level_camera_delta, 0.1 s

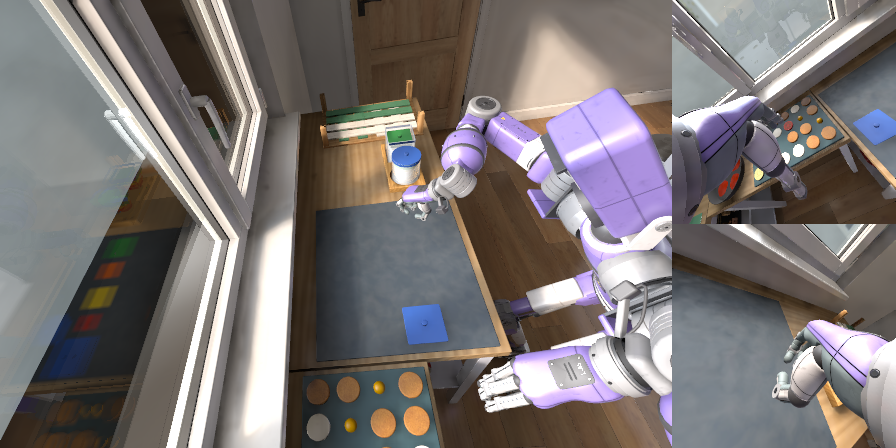R 135 813 665, -3 100 2, -82 -4 57, 8, tips 18 30 106, 18 64 107, 6 43 74, -10 40 66. L 214 577 119, 0 100 0, 100 0 5, 96, tips 15 12 123, 21 -106 124, 4 -106 125, -13 -107 122. Base. Camera 915, -11 77 63, 99 13 0

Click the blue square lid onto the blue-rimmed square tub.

R499510431499499499500t500500500i500500500m500500500r500500500 L500500500500500500500 B500500500
